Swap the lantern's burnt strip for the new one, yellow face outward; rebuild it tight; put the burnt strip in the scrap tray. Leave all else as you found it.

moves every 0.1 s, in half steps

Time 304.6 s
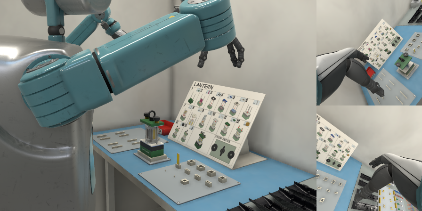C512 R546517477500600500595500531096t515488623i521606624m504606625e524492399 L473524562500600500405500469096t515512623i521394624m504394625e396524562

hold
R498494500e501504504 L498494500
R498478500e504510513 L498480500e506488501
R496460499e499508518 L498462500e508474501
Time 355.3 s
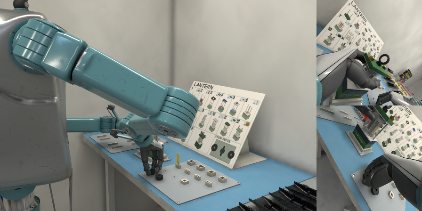C512 R496610497500600500559500581018t515531624i524565625m506563625e510539413 L495585539552500415415500448061t515491624i524415625m507416625e384576539

hold
L500500500
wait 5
R498502500
hold
Ri499495499
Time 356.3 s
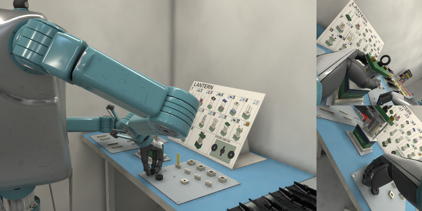C512 R496610497500600500559500581018t515531624i524565625m506563625e510539413 L495585540552500415415500448061t515491624i524415625m507416625e384576539

Rt501510497i499494498m500494498
Rt501512497i499493498
Rt500506499i500497499m500497499 Lt500494500i500505500m500505500
Rt501500500i500501500m500501500
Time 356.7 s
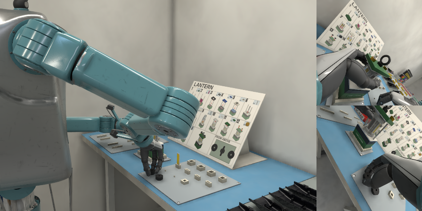C512 R496610497500600500559500581018t515531624i524565625m506563625e510539413 L495585540553500415415500447059t515490624i524416625m507416625e384576539

Rt500499500 L498502500i500505500m500505500
Rt500498500i500502500m500501500 Lt500496500i500505500m500505500
Rt500497500i500502500m500502500 Lt500496500i500505500m499500500
Rt500497500i500503500m500503500 L500500500t500498500i500501500m500501500
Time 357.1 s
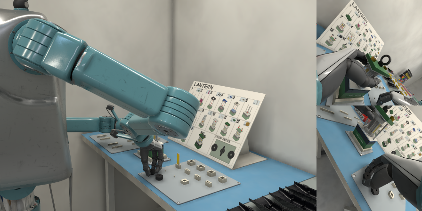C512 R496610497500600500559500581022t515530624i524567625m506565625e510539413 L494585540553500415415500447050t516486624i524421626m507421625e384576539

Rt500489500i500508500m500510500 Lt500491499i500503499m500503499
Rt500487500i500508500m500511500 Lt500486498i499506499m500507498
Rt500487500i500508500m501511500 Lt501484498i499507499m500507498
Rt500491500i500505500 Lt501484498i499508500m500508499
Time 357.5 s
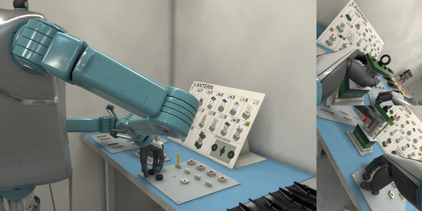C512 R496610497500600500559500581042t515518624i524575625m506575625e510540413 L494585539552500415415500448048t515484624i524422625m507421625e384576539

Rt500497500m501504500 Li499508499
Rt500503500i500500501m500501500
Rt501508500i500498500m500499500
Rt501513499i500495500m500495500
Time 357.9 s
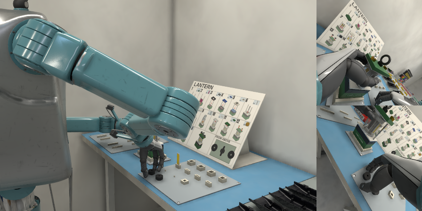C512 R496610497500600500559500581045t515518624i524577626m507578625e510540413 L494585540552500415415500448047t516484624i523422625m507422625e384576539

Rt501517497i499492498m500492498
Rt501514497i499492499m500492498
Rt499492501i500502500m500501500
Rm500503502
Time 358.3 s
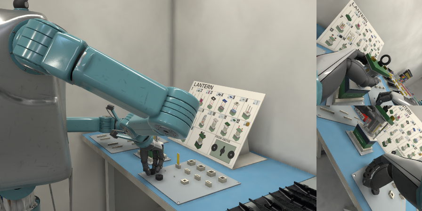C512 R496611497500600500559500581022t516533622i523570624m507570623e510540413 L494585540552500415415500448047t516484624i523422625m507422625e384576539

Rt499487502i501506501m500504502
Rt500492501i501505501m500503501
Rt500490500i500506500m500506500 L502492498
Rt500491500i500506500m500507500 L502484498
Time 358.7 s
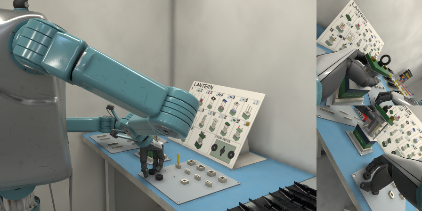C512 R496610497500600500559500581042t515518624i524575625m507575625e510540413 L494585540553500415415500447047t515484624i523422625m507422625e384576539

Rt500493500i500505500m500506500 L502474500
R500498500t500499500i500503500m500504500 L500468500
R500486500t500502500 L500454500
R502470500t500503500m500501500 L500444500
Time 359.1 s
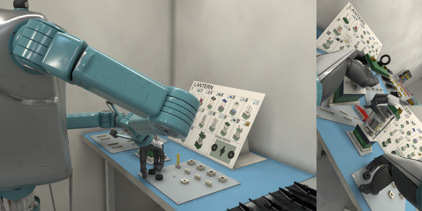C512 R496610497500600500559500581055t515512624i524581625m507582625e510539413 L495578539553500415415500447047t515484624i523422625m507422625e382575542

R502460500i500498500m500498500 L500438500
R504458501500502500500e512474500 L496440497e484482536
R506456503500508500500t500501500 L478448488500498500500e463484530
R507454505500514500500 L455460480500496500500
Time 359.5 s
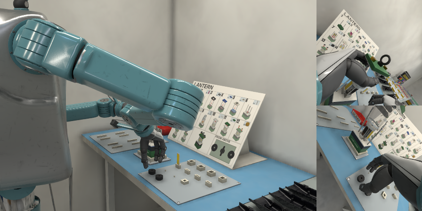C512 R497601497500600500561500579051t515514624i524580625m507580625e512534413 L493566539553500415415500447047t515484624i523422625m507422625e377572548

R509448510500520500500 L432478469500492500500
R514442510500524500500 L419494460500490500500
R516442511500524500500 L414506457498490500500
R514442512500524500500e508476526 L419518460498490498500
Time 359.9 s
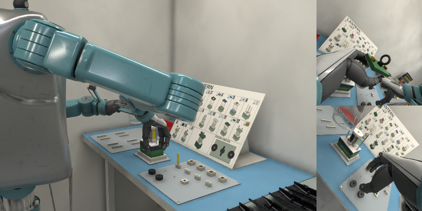C512 R500589499500600500573500569051t515514624i524580625m507580625e513531416 L477564531559500419419500441047t515484624i523422625m507422625e358570546

R514442514500526500500e507474534 L441544474500490498500
R513442518498526500500 L466568486500492500500
R512444528498520500500 L485582495500494500500
R508446538500514500500 L494586499500494500500
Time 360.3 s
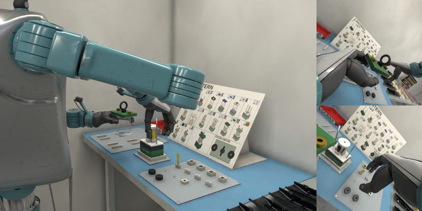C512 R502577503500600500583500555051t515514624i524580625m507580625e514526423 L469576528564500423423500436047t515484624i523422625m507422625e351573530

R502450549 L498588502500492500500
R499454557 L498586502500492500500
R494460562 L498578502500494500500e527510462
R492464563 L498566502500496500500e518506487
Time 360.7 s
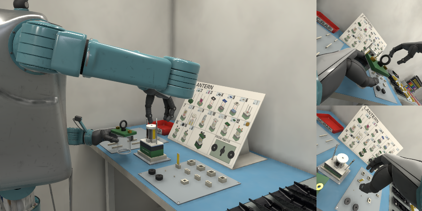C512 R502568514500600500585500553051t515514624i524580625m507580625e513522435 L468594528568499426426500432047t515484624i523422625m507422625e356577517

R489470569 L500540502e510502500
R484480570 Le502500502
R478490571
R477500567
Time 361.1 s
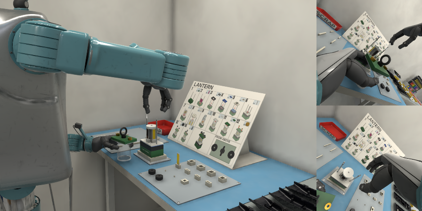C512 R499563529500600500585501553051t515514624i524580625m507580625e507519448 L468599528568499427427500432047t515484624i523422625m507422625e358577517

R478518557
R485534542e474508534
R492546521
R499546508 L500500500500498500500
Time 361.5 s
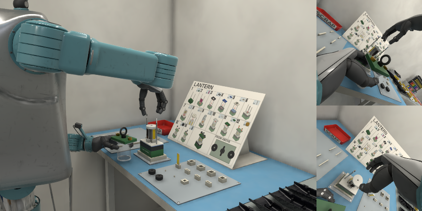C512 R495569538500600500585500553051t515514624i524580625m507580625e501521456 L468599528568500427427500432047t515484624i523422625m507422625e358577517

R500532500
hold
hold
R498500500
hold
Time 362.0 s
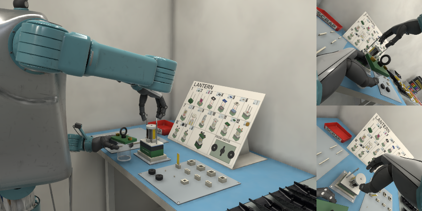C512 R495573538500600500585500553051t515514624i524580625m507580625e501523456 L468599529569500428428500431047t515484624i523422625m507422625e358577517

hold
R500512500 L500506500502500502500
R500524500 L500512500
R500528500 L500514500502500502500
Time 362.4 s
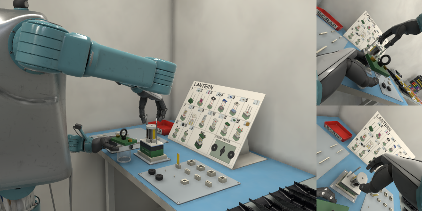C512 R495575538500600500585500553051t515514624i524580625m507580625e500524456 L468600528569501428428500431047t515484624i523422625m507422625e358577517

R500528502 L500510500e500500510
R500528502 L500506498
R498526500
R498516500
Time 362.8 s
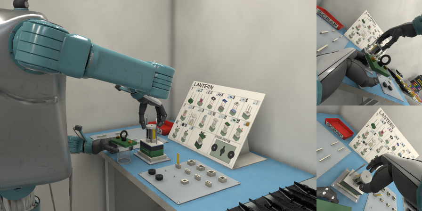C512 R495582538500600500585500553051t515514624i524580625m507580625e499527456 L468602528569502428428500431047t515484624i523422625m507422625e358577518

hold
L500500500
Li500507499m499508498
hold
Rt500505500i500495500m500495500 Lt501492499i500504500m500504499
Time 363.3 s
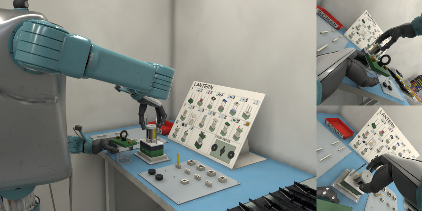C512 R495582538500600500585500553051t515514624i524580625m507580625e499528456 L468602528569502428428500431047t515484624i524422625m506422625e358577518

Lt500499500i499500500m501500500
Ri500495500m500495500 Lt500501500i500499500m501499500
Rt500504500i500495500m500495500 Lt500501500i500498500m500498500
Ri500495500m500496500 Lt500502500i500498500m500498500
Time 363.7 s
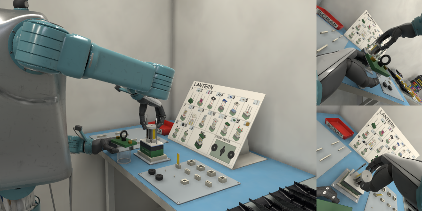C512 R495582538500600500585500553041t515519624i524574625m507575625e499528456 L468602528569502428428500431050t515486624i523421625m507420625e358577518

Rt500504500i500495500m500496500 Lt500503500i500497500m500497500
Rt500499500i500495500m500500501 Lt500509500i500492500m500492500
Rt500504500i500499500m500499500 Lt500510500i500491500m500491500
Rt501510498i499497499m500497498 Lt500507500
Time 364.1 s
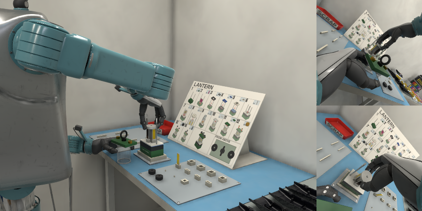C512 R495582538500600500585500553037t515519625i524570626m507572626e499528456 L468602528569502428428500431066t515493624i524413625m507413625e358577518

Rt501513498i499497499m500495498
Rt501508498m500497499
Rt500509498i499494499m500495499
hold
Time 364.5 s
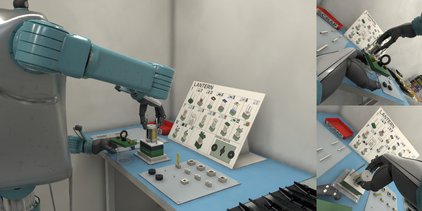C512 R495582538500600500585500553035t515522624i524571625m507572625e499528456 L468602528569502428428500431071t515496624i523410625m507410625e358577518

hold
R500478500t501510499m500495499 L490482514500508500500
R500458500 L479466529502514500500
R500446500e510468502 L473454538502518500500
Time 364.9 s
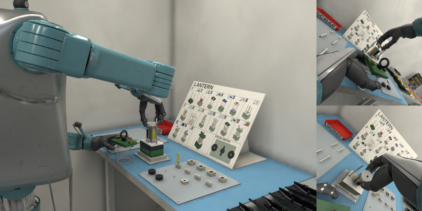C512 R495579538500600500585500553035t515521624i524570625m507571625e500526456 L467600530566502425425500434071t515497624i523410625m507410625e356576523

R503448496 L473454538502518502500
R510452475 L485454542502520502500
R523462449 L499458542504518503500
R535480421 L526470539506512503500
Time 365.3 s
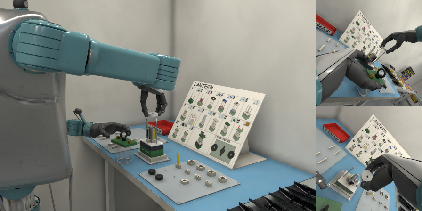C512 R497568533500600500585500553035t515521625i524570625m507571625e505521452 L463589539555504416416500445071t515497624i523410625m507410625e353572537

R542502404t501512498m499494499e549500409 L547484532508504503500
R545524398t501513497i499493498e543506400 L560494528507500505500
R544540402 L563498526507500505500
R544556408m500494498 L563498526507500505500
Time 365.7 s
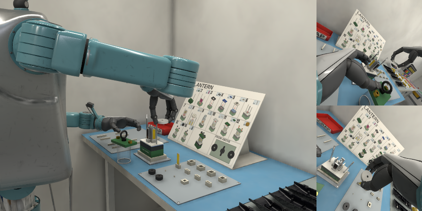C512 R506571513500600501585500553034t515522624i524570625m506571626e513523431 L474587546552510415415500447071t515497624i523410625m507410625e363571546

R543566414t501511498i500495499m500495498 L561498526509498506500
R544572418t501509499i500496500m500496499 L559498524509498506500
R542572420e500518413 L551500521508500503500
R542572418e496512414 L530500513
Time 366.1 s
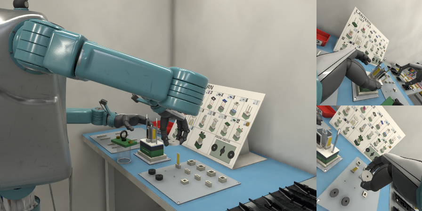C512 R515586495500600500585500553034t515521625i524570626m506571626e515528412 L486587551552517416415500447071t515497624i523410625m507410625e375570551

R542572420t501509498i499495499e491512421 L512500504
R533570434
R524566453
R512554476
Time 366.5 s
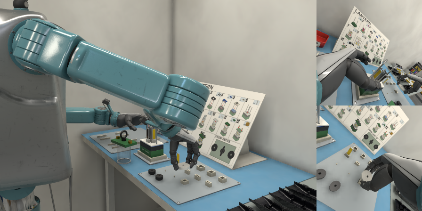C512 R522600482500600500585500553034t515521624i524570626m506571626e512531398 L487587551552517416415500447071t515497624i523410625m507410625e376570551

R506542489
R500534498
R500528500
R500518500
